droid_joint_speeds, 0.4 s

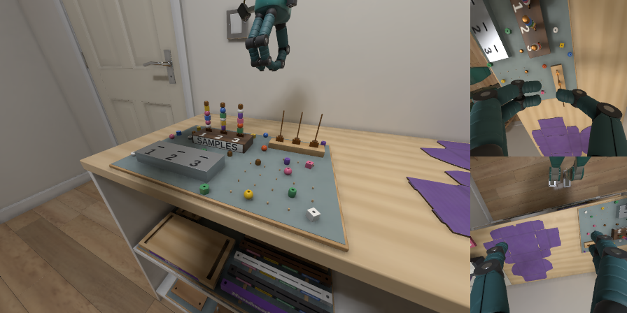R joints 134 73 -67 108 127 -110 -16, 371 -172 388, 0 0 -100, 0 100 0, 126, tips 0 -75 146, 12 74 147, -12 74 147. L joints 95 58 -51 84 -87 106 41, 547 206 191, -5 -6 -100, 99 -12 -4, 20, tips 0 19 129, 12 -18 130, -12 -18 130. Torso joints 431. Base. Head 34 29. Camera 178 51 193, 73 49 -48, 56 -83 0

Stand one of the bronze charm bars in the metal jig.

[0.01, 0.00, 0.00, 0.00, 0.00, -0.01, 0.00, 0.00, 0.000, 0.000, 0.000, 0.000, 0.000, 0.000, 0.000, 0.000, 0.000, 0.01, -0.32, -0.10, -0.26, -0.20, -0.05, 0.63, 0.84, 0.000, 0.000, 0.000, 0.000, 0.000, 0.000, 0.000, 0.000, 0.000, -0.002, 0.000, 0.000, 0.000, 0.00, 0.00]
